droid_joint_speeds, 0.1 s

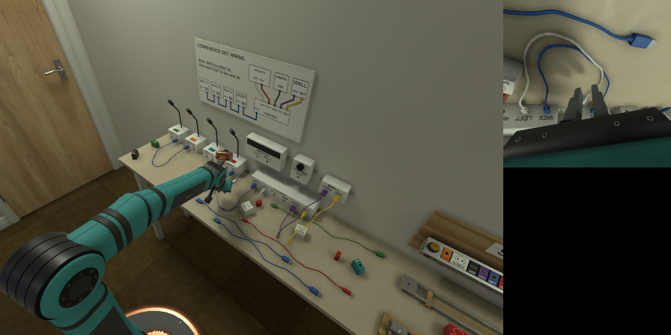R joints -24 -3 117 11 39 -22, 632 278 57, 37 29 -88, -62 78 0, 18. Base. Camera 180 -367 880, 53 54 -65, 74 -67 5

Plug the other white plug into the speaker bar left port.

[-0.09, 0.17, -0.06, -0.48, -0.75, 0.81, 0.84, 0.000, 0.000, 0.00]
